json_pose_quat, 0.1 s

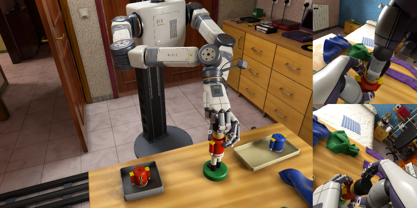R 742 -217 225, -1 0 -100, 88 -48 -1, 45, tips 15 17 125, 24 76 125, 6 77 126, -10 40 60, -22 40 54. L 741 -211 153, 25 -75 -61, -95 -32 0, 41, tips 15 -18 124, 25 -74 125, 7 -74 125, -10 -43 56, -22 -41 51. Base. Camera 1168 -683 697, -74 41 -53, 52 85 -7
{"right": {"position": [0.742, -0.217, 0.225], "rotation": [0.001, -0.860, -0.510, 0.005], "gripper": 0.045, "thumb": [0.015, 0.017, 0.125], "index": [0.024, 0.076, 0.125], "middle": [0.006, 0.077, 0.126], "ring": [-0.010, 0.040, 0.060], "little": [-0.022, 0.040, 0.054]}, "left": {"position": [0.741, -0.211, 0.153], "rotation": [0.255, 0.730, -0.524, 0.358], "gripper": 0.041, "thumb": [0.015, -0.018, 0.124], "index": [0.025, -0.074, 0.125], "middle": [0.007, -0.074, 0.125], "ring": [-0.010, -0.043, 0.056], "little": [-0.022, -0.041, 0.051]}, "base": [0.000, 0.000, 0.000]}

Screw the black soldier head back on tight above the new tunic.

{"right": {"position": [0.743, -0.216, 0.225], "rotation": [0.002, -0.708, -0.706, 0.001], "ring": [-0.010, 0.041, 0.062], "little": [-0.022, 0.040, 0.056]}, "left": {"position": [0.741, -0.211, 0.150], "rotation": [0.254, 0.731, -0.523, 0.357], "gripper": 0.026, "thumb": [0.016, -0.047, 0.116], "index": [0.023, -0.059, 0.122], "middle": [0.006, -0.059, 0.121], "little": [-0.021, -0.041, 0.052]}}
